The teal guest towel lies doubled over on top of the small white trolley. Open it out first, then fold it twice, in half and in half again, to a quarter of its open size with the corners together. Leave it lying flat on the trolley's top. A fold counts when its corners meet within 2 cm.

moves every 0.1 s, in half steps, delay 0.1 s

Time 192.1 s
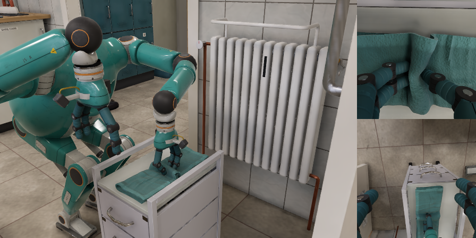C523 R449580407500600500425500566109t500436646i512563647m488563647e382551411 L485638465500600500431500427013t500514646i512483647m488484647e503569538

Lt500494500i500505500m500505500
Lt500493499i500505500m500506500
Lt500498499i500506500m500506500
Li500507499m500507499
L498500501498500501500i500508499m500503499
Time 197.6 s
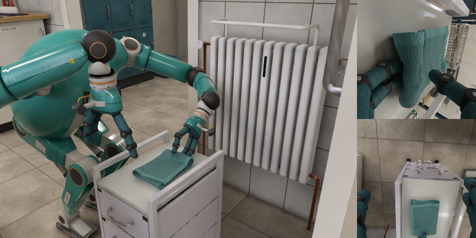C523 R454588416500600500417500556126t500425646i512574647m488574647e385554411 L494633483447559439461419455034t500526645i512475647m488475647e517596593

R531554556500480500500e525518500 L522476524512500489500
R534562561500478500500 L525466530517500486500t500505500i500496500m500496500
R532564562500480500500 L525456530518500483500t500513500i500487500m500487500
R530568559500482500500 L524448528522500481500t500513500i500487500m500487500
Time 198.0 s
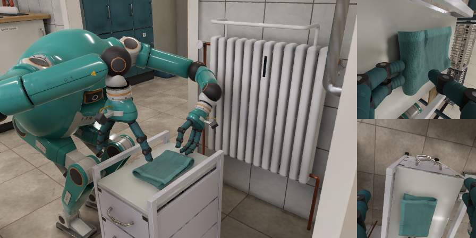C523 R461600428500600500410500543126t500425646i512574647m488574647e391558411 L498628488452568445456427449034t500526645i512475646m488475647e519589595

R529572557500484500500 L522436524525500479500
R530574554502486499500 L520426523527500478500
R526568547502488499500 L516428521525500479500
R519556540499492498500 L514440517522500481500
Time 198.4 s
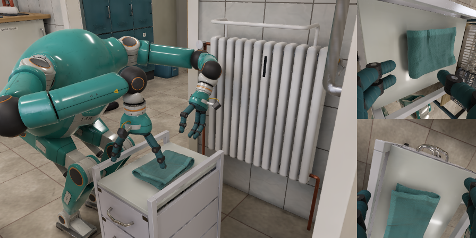C523 R467615441500600500405500532126t500425646i512574647m488574647e401567413 L503615494463583458446444437058t500538645i512463646m488463647e522575593

R511532524499496498500 L508464510514500488500
hold
hold
R500500500
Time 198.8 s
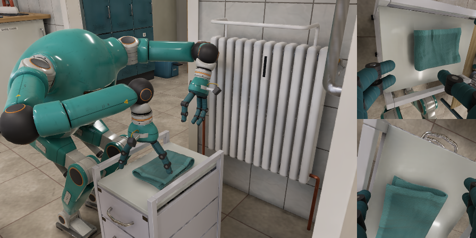C523 R470623446500600500404500528126t500425646i512574647m488574647e404572414 L506607496472590467441457432059t500539645i512462646m488463647e523567590

hold
hold
R504522503
R507546508
R507552508e506518503
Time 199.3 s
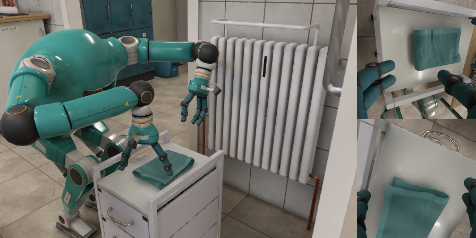C523 R471626447500600500404500528126t500425646i512574647m488574647e405573414 L505607496472590467441456432059t500539645i512462646m488463647e523567590

R504546507
R501536506
R497528506
R494514506
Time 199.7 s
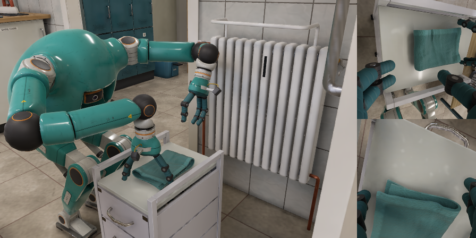C523 R471636448500600500404500528126t500425646i512574647m488574647e406577415 L505607496472590467441456432059t500539645i512462646m488463647e523568590

R489504504
R486500503
R487500505
R487500505
